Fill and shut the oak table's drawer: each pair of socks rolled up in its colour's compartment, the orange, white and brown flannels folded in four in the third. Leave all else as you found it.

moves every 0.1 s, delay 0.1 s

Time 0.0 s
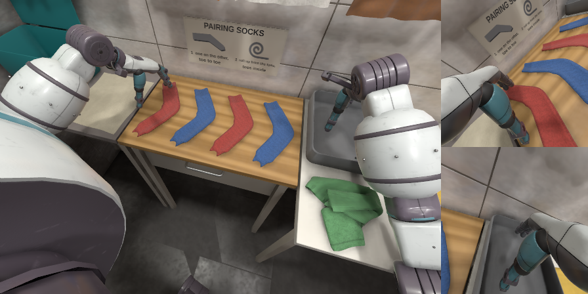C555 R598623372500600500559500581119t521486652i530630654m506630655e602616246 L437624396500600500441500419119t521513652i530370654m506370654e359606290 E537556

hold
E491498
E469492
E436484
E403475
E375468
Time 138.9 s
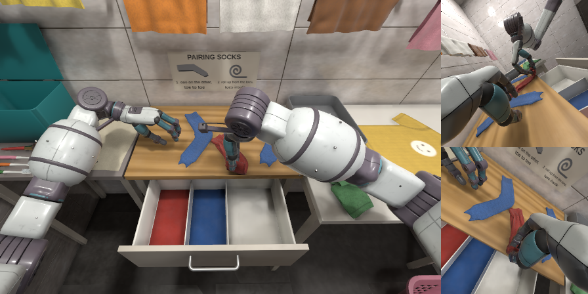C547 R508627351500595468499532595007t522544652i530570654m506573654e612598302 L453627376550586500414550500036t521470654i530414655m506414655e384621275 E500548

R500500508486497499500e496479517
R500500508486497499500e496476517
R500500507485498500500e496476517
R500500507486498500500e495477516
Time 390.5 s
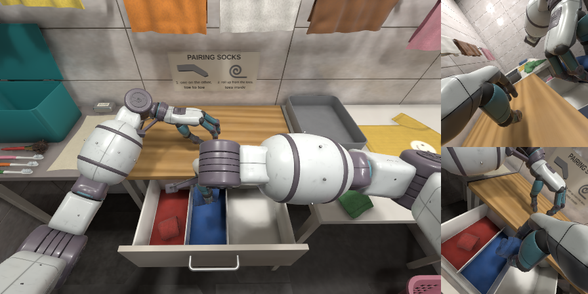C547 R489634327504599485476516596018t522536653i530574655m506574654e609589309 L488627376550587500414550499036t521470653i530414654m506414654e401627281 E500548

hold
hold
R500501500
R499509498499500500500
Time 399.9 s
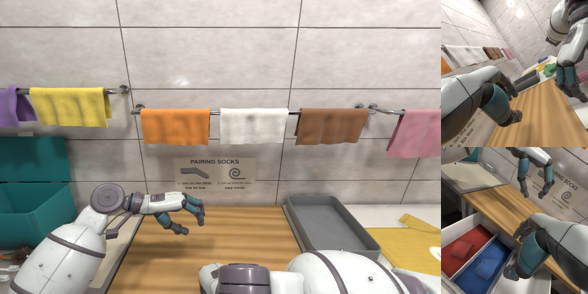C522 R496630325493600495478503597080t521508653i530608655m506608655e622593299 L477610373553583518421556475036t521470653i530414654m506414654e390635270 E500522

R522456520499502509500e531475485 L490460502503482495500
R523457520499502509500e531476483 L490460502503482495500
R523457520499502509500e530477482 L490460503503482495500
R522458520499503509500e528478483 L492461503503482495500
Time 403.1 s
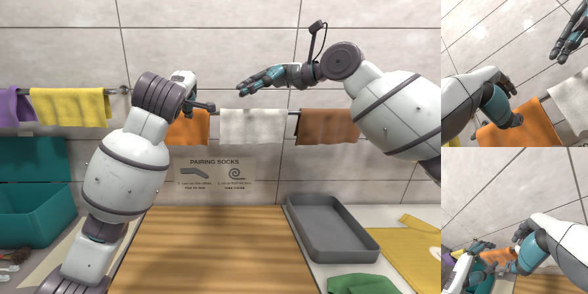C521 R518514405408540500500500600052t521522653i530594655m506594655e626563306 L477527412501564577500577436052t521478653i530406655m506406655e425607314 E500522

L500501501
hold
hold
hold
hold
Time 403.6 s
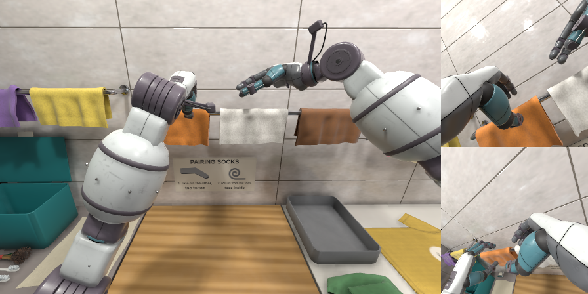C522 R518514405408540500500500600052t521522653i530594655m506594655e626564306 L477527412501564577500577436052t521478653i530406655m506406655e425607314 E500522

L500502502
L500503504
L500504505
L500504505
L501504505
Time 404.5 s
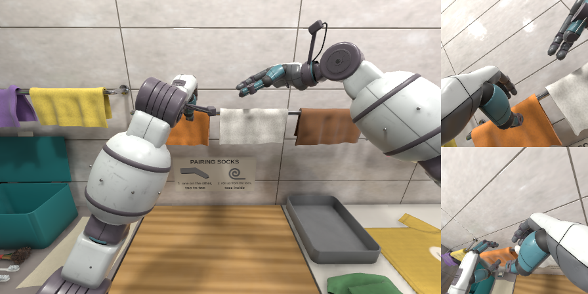C522 R518514405408540500500500600052t521522653i530594655m506594655e626563306 L477530415501564577500577436052t521478653i530406655m506406655e425609313 E500522

L501504505
L500504505
L500504505
L500504505
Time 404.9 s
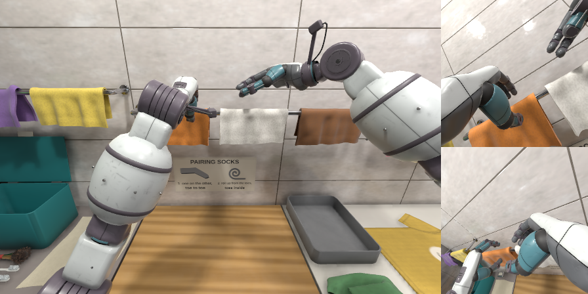C522 R518514405408540500500500600052t521522653i530594655m506594655e626563306 L477531417501564577500577436052t521478653i530406655m506406655e425609313 E500522

L501504504
L501504504
L500503504
L500504505
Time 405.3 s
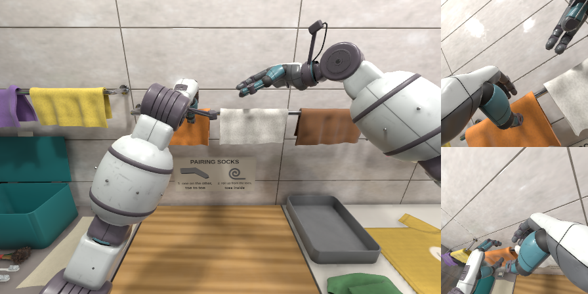C522 R518514405408540500500500600052t521522653i530594655m506594655e626563306 L477533419501564577500577436052t521478653i530406655m506406655e426610313 E500522

L500504505
L500504505
L501503505
L501504504
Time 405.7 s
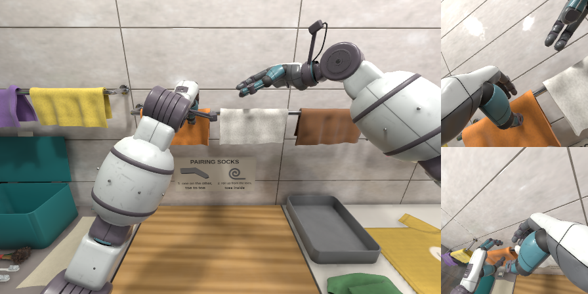C522 R518514405408540500500500600052t521522653i530594655m506594655e626563306 L477534421501564577500577436052t521478653i530406655m506406655e426610312 E500522

L501504504
L500503503
hold
hold
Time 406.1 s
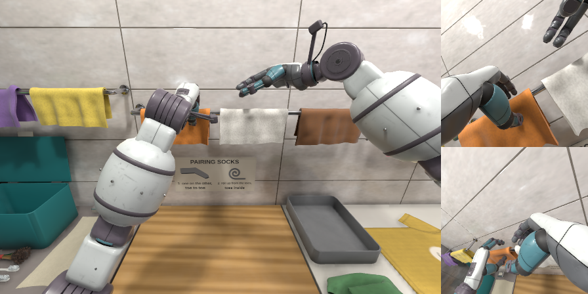C522 R518514405408540500500500600052t521522653i530594655m506594655e626564306 L478536422501564577500577436052t521478653i530406655m506406655e426610312 E500522

hold
hold
hold
L500499500
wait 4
Lt500497500i500503500m500503500
Lt500494500i500505500m500505500
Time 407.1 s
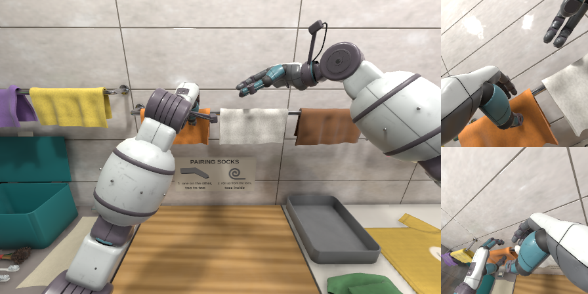C522 R518514405408540500500500600052t521522653i530594655m506594655e626563306 L478535422501564577500577436052t521478653i530406655m506406655e426610312 E500522

Lm500505500
Lt500496500i500505500m500505500
Lt500497500i500505500m500505500
Lt500497500i500505500m500505500
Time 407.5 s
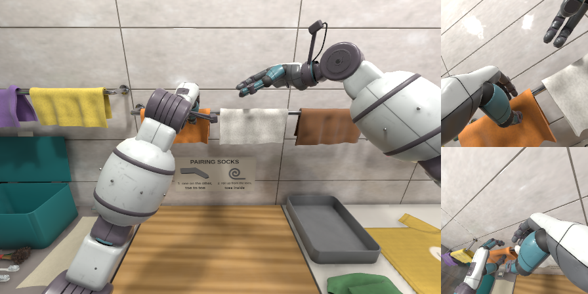C522 R518514405408540500500500600052t521522653i530594655m506594655e626563306 L478535422501564577500577436039t521472653i530413655m506413655e426610312 E500522

Lt500497500i500505500m500505500
Lt500496500i500505500m500505500
Lt500496500i500505500m500505500
Lt500496500i500505500m500505500
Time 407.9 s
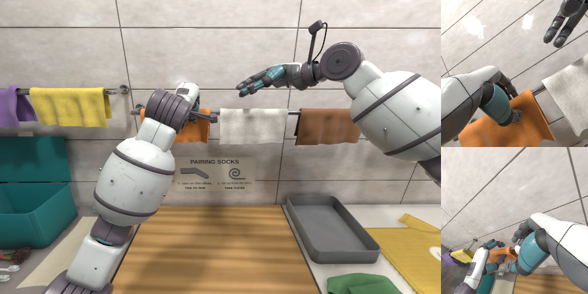C522 R518514405408540500500500600052t521522653i530594655m506594655e626563306 L478535422501564577500577436029t522468653i530419655m506419655e426610312 E500522

Lt500496500i500505500m500505500
Lt500496500i500505500m500505500
Lt500496500i500505500m500505500
Lt500495500i500505500m500505500
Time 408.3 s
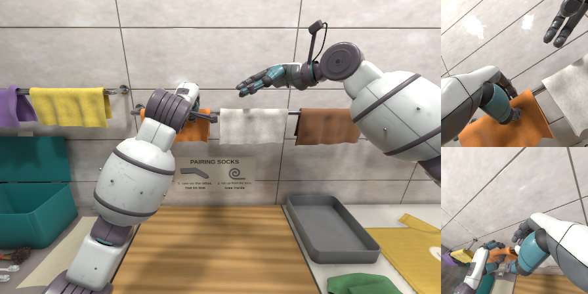C522 R518514405408540500500500600052t521522653i530594655m506594655e626563306 L478535422501564577500577436020t522465653i530425655m506425655e426610312 E500522

Lt500494500i500505500m500505500
Lt500493500i500505500m500506500
Lt500498499i500506499m500506499
L500500500i500507499m500507499
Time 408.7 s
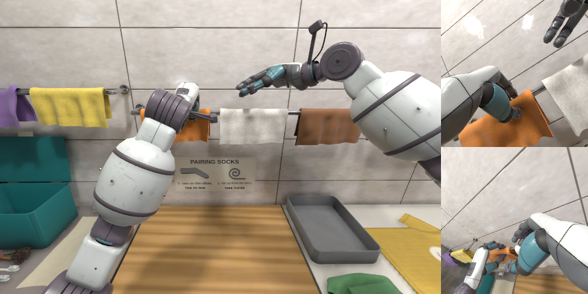C522 R518514405408540500500500600052t521522653i530594655m506594655e626563306 L478535422501564577500577436016t521465654i530428655m506428656e426610312 E500522

Lt500493498i500504499m500503498
Lt500488498i500505498m500504498
Lt501485497i499507497m500505497
Lt501484497i499508497
hold
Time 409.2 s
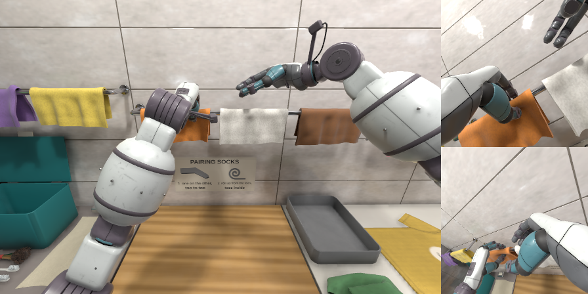C522 R518514405408540500500500600052t521522653i530594655m506594655e626564306 L478535422501564577500577436015t521464654i530429655m505429656e426610312 E500522

hold
hold
hold
hold
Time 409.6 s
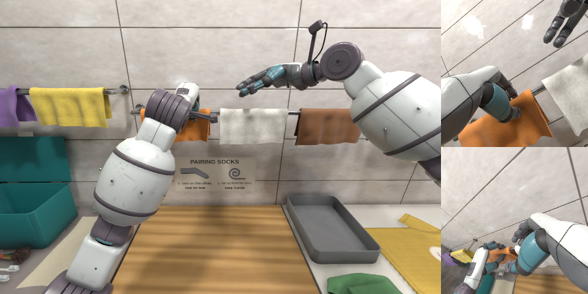C522 R518514405408540500500500600052t521522653i530594655m506594655e626563306 L478535422501564576500576436015t521463654i530428655m505429656e426610312 E500522

hold
L500499499
hold
L500498498
L500498497
hold
L500497496
hold
L500496496
L500496495
L500495495
L500495494
L500494494
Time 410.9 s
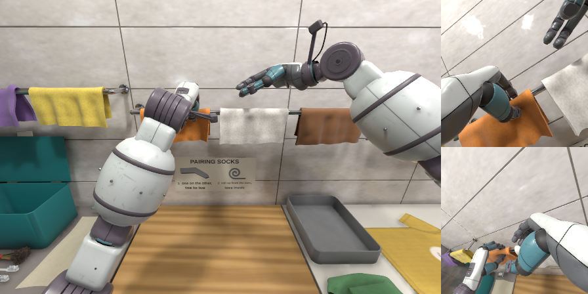C522 R518514405408540500500500600052t521522653i530594655m506594655e626563305 L478535421501565576500576435015t521463654i530428655m505428656e426610312 E500522

L500494493i500510497m501507497
hold
L500493493
L500493492t501485496
hold
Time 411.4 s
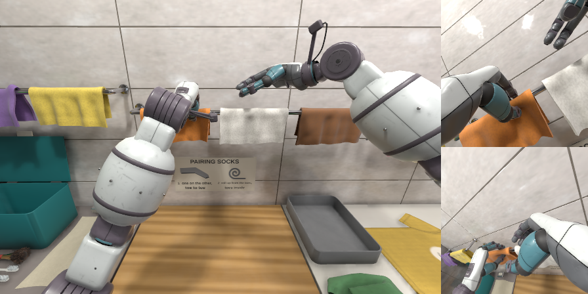C522 R518514405408540500500500600052t521522653i530594655m506594655e626563305 L477535421501565576500576435016t521463654i530427656m506427656e426610312 E500522

L500493492
L500492492
L501492491
hold
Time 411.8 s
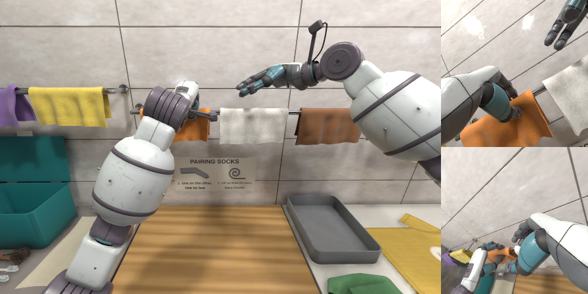C522 R518514405408540500500500600052t521522653i530594655m506594655e626563305 L477534420501565576500576435017t521464654i530427656m506427657e426610312 E500522

L501493492
hold
L500495494
L500496495
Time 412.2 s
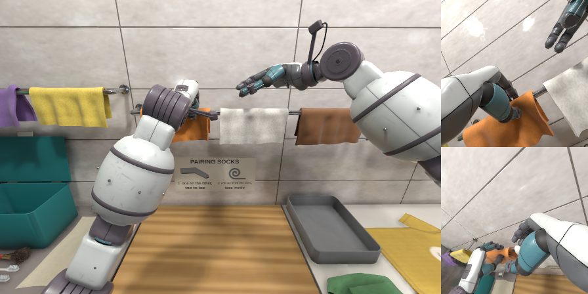C522 R518514405408540500500500600052t521522653i530594655m506594655e626563306 L478533419501564577500577436018t521465654i530427656m506427657e426610313 E500522

hold
L500501500
hold
L500502501
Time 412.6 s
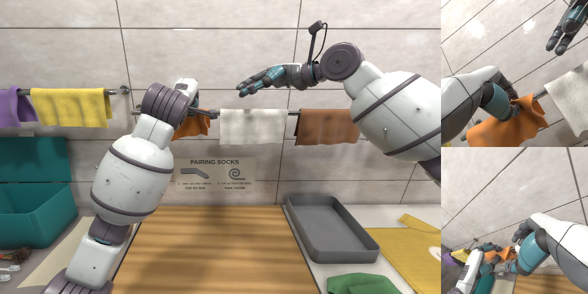C521 R518514405408540500500500600052t521522653i530594655m506594655e626564306 L478532418501564577500577436004t521457653i530433654m506433654e426609313 E500522

L500501501
L500501501
L500500500m500503499
hold
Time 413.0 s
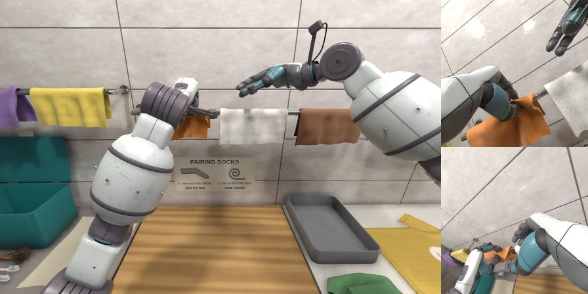C521 R518514405408540500500500600052t521522653i530594655m506594655e626564306 L478531418501564577500577436003t521457653i530433654m506433654e426609313 E500522

L500500500
L500500499
L500499499
hold
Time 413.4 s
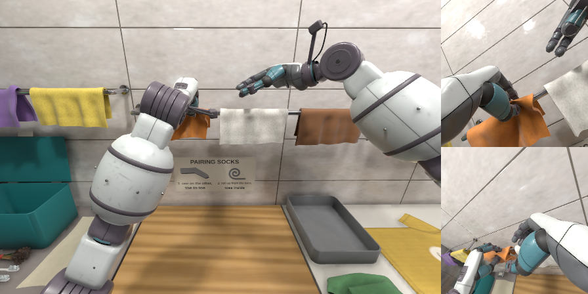C522 R518514405408540500500500600052t521522653i530594655m506594655e626564306 L478531417501564577500577436003t521457653i530433654m506434654e426609313 E500522

hold
hold
hold
hold
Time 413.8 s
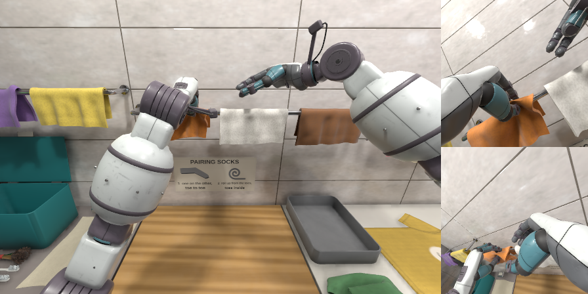C522 R518514405408540500500500600052t521522653i530594655m506594655e626563306 L478531417501564577500577436003t521457653i530433654m506434654e426609313 E500522

hold
hold
hold
hold
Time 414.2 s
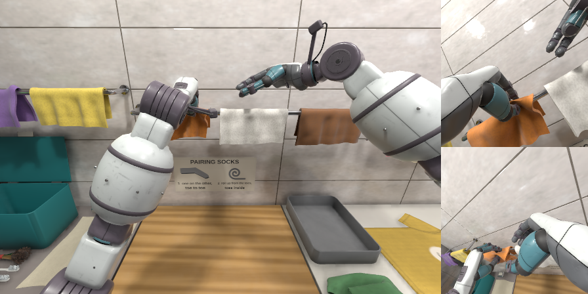C522 R518514405408540500500500600052t521522653i530594655m506594655e626563306 L478531417501564577500577436003t521457653i530433654m506434654e426609313 E500522

hold
hold
hold
hold
